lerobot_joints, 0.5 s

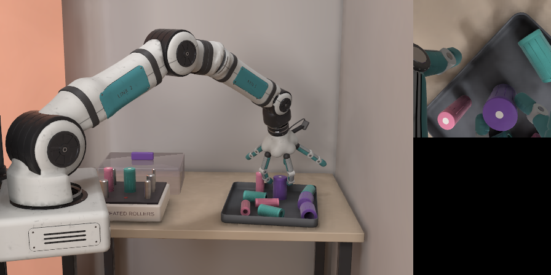R joints -31 58 59 15 41 147, 718 454 76, 24 35 -91, -52 -74 -42, 80, tips 0 -48 147, 113 -36 129, 28 39 147, -28 39 147, -112 -37 130. Torso joints 633. Base. Camera 84 -1135 554, 24 95 -22, 97 -25 0
{"j1.pos": -31.4, "j2.pos": 57.9, "j3.pos": 58.9, "j4.pos": 15.2, "j5.pos": 40.8, "j6.pos": 146.9, "grip.pos": 51, "thumb_x.pos": 0.0, "thumb_y.pos": -47.9, "thumb_z.pos": 147.1, "index_x.pos": 112.8, "index_y.pos": -36.4, "index_z.pos": 129.1, "middle_x.pos": 28.3, "middle_y.pos": 39.1, "middle_z.pos": 147.2, "ring_x.pos": -28.3, "ring_y.pos": 39.2, "ring_z.pos": 147.1, "little_x.pos": -112.4, "little_y.pos": -36.7, "little_z.pos": 129.6, "t1.pos": 632.6, "forward.pos": 0.0, "left.pos": 0.0, "turn_left.pos": 0.0}

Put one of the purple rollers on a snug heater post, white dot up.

{"j1.pos": -31.4, "j2.pos": 57.9, "j3.pos": 59.0, "j4.pos": 15.2, "j5.pos": 40.8, "j6.pos": 146.9, "grip.pos": 44, "thumb_x.pos": 0.0, "thumb_y.pos": -40.8, "thumb_z.pos": 145.3, "index_x.pos": 111.2, "index_y.pos": -35.6, "index_z.pos": 130.7, "middle_x.pos": 24.8, "middle_y.pos": 33.5, "middle_z.pos": 145.5, "ring_x.pos": -24.7, "ring_y.pos": 33.6, "ring_z.pos": 145.5, "little_x.pos": -110.7, "little_y.pos": -36.6, "little_z.pos": 131.2, "t1.pos": 632.6, "forward.pos": -0.2, "left.pos": 0.0, "turn_left.pos": 0.0}
